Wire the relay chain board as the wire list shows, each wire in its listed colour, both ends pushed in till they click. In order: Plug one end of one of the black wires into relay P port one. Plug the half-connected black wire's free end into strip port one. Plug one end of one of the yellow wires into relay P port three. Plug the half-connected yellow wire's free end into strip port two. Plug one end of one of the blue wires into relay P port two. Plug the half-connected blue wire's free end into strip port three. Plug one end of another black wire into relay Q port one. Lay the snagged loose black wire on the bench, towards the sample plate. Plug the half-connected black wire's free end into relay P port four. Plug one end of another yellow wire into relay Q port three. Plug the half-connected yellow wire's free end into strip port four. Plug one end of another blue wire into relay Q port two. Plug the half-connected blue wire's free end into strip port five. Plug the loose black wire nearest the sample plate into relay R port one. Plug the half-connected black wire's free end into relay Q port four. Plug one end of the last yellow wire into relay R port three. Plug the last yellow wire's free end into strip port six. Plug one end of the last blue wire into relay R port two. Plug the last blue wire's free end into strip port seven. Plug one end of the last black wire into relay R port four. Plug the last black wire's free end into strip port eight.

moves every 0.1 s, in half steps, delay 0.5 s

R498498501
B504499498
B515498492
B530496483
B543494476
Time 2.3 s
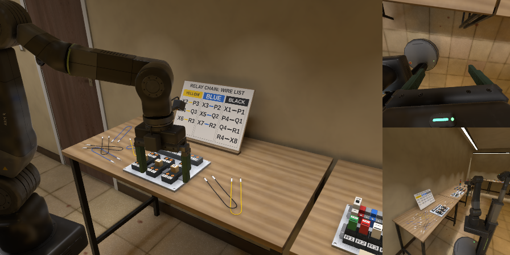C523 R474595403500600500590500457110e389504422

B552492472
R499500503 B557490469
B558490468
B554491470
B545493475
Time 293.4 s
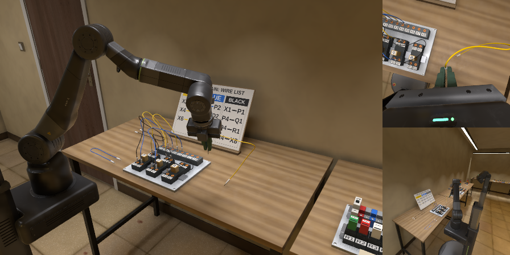C523 R502625489512591540596500471005e418522486

R442530583507500497500
R452534567
R463542548
R480544527
R490538511
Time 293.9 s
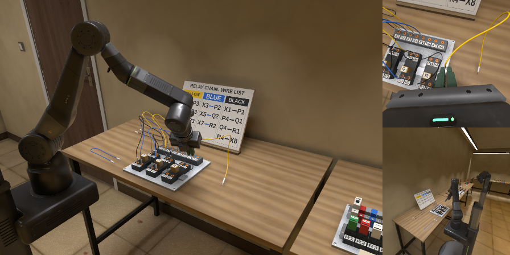C523 R486639513516584552596500470005e414519492

R495520504
hold
R497498499
hold
hold
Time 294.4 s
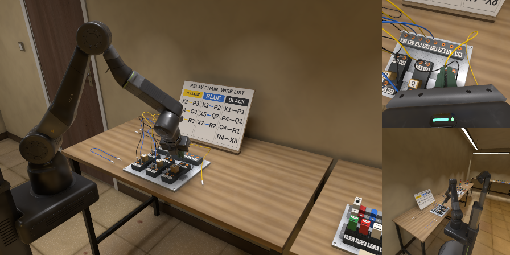C523 R478649524517583553596500471005e417522498

R498502501
R498506501
R497508499
R497508499
R497508499
R498508501
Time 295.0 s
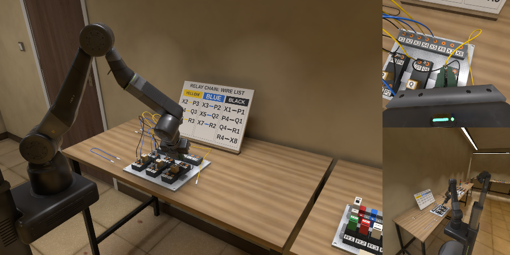C523 R478651524517583553596500471005e418522498

R498506501
R497504499500500500500
hold
hold
R498508501
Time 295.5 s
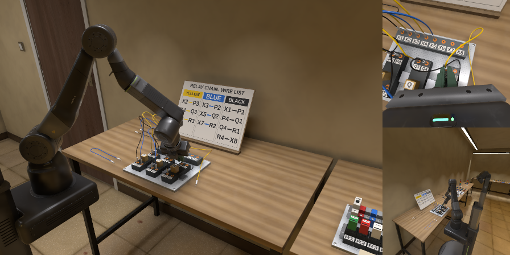C523 R478653524516583553596500471005e420523498

R498514501
R498518501
R498520501
R498522501
hold
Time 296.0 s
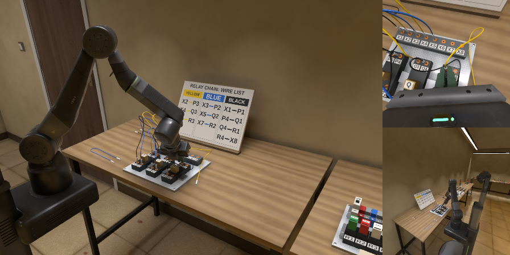C523 R478654524516583554596500471005e421524498

R498518501
hold
hold
R498520501
R498522501
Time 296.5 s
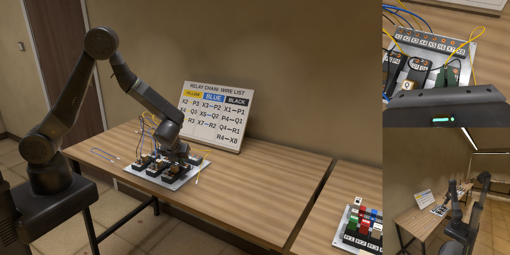C523 R478655524517582555596500471005e422525497

hold
hold
hold
R498508501
R498500501
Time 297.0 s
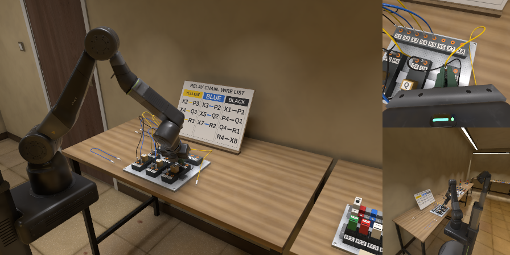C523 R478656524517582555596500471005e423525497

R498498501
hold
hold
hold
hold
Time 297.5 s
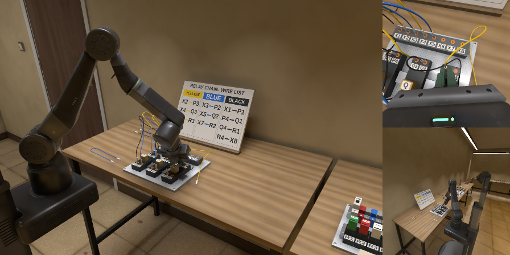C523 R478656524516582554596500471005e422525498

R498498501
hold
hold
R498498501500500500510
R498498501500500500508
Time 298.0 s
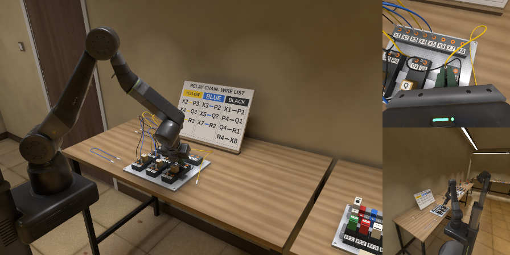C523 R478656524516583553596500471005e422525498

hold
hold
hold
R498498501
R497490504
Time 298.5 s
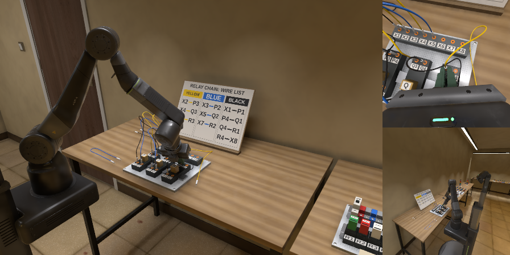C523 R478656524516583553596500471005e422525498

R500476509
R501466511
R502464513
R501472511
hold
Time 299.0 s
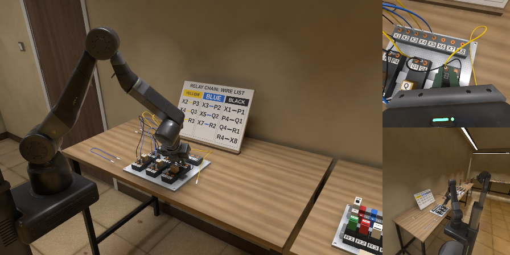C523 R478655525516583553596500471013e421525498

R498496501
hold
R497498499502500499495
hold
hold
